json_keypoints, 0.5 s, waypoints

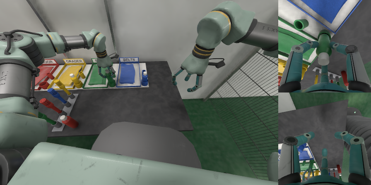R 435 -159 1059, 0 0 -100, -88 48 0, 62, tips 0 -39 146, 33 20 146, -34 19 146. L 573 297 936, 1 0 -100, -28 -96 0, 36, tips 0 24 147, 23 -14 146, -23 -14 147. Base. Head 8 52. Camera 101 11 1384, 61 9 -79, 14 -99 0
{"right": {"points": [434.7, -159.7, 1179.1, 470.8, -178.7, 1059.1, 398.9, -139.8, 1059.1], "thumb": [0.0, -39.0, 146.3], "index": [33.3, 19.8, 146.2], "middle": [-33.6, 19.5, 146.3]}, "left": {"points": [572.5, 297.3, 1056.2, 565.4, 270.5, 936.2, 580.8, 323.9, 936.2], "thumb": [0.0, 23.7, 146.6], "index": [23.2, -13.6, 146.0], "middle": [-23.0, -13.5, 146.6]}, "base": [0.0, 0.0, 0.000], "head": [0.141, 0.908]}

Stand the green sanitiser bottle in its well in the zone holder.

{"right": {"points": [434.8, -159.6, 1179.1, 471.0, -178.7, 1059.1, 398.9, -139.7, 1059.1], "thumb": [0.0, -39.1, 146.1], "index": [33.3, 19.9, 146.1], "middle": [-33.9, 19.5, 146.3]}, "left": {"points": [572.5, 297.2, 1034.4, 567.4, 277.5, 914.4, 578.7, 316.8, 914.4], "thumb": [0.0, 10.1, 140.8], "index": [7.3, -5.6, 139.1], "middle": [-5.1, -2.6, 137.7]}, "base": [0.0, -0.2, 0.000]}
